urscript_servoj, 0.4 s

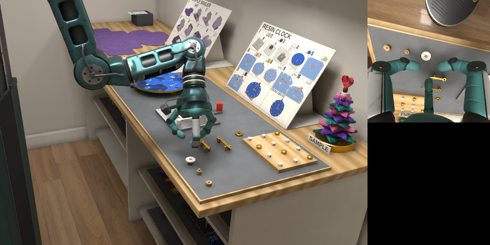R joints -10 8 97 -41 -106 -94, 422 -6 921, 0 1 -100, -5 100 1, 40, tips 0 -29 136, 25 14 136, -24 14 136. Torso joints 817. Base. Camera 320 -984 1467, 7 89 -45, 100 -6 4
servoj([-0.1799, 0.1381, 1.6938, -0.7125, -1.8496, -1.6392])
rq_move(186)
set_thumb([0.000, -0.029, 0.136])
set_index([0.025, 0.014, 0.136])
set_middle([-0.024, 0.014, 0.136])
set_torso([0.817])
set_base([0.000, 0.000, 0.0000])

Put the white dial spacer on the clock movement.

servoj([-0.1653, 0.1269, 1.5980, -0.7074, -1.7823, -1.5558])
set_thumb([0.000, -0.028, 0.136])
set_middle([-0.025, 0.014, 0.136])
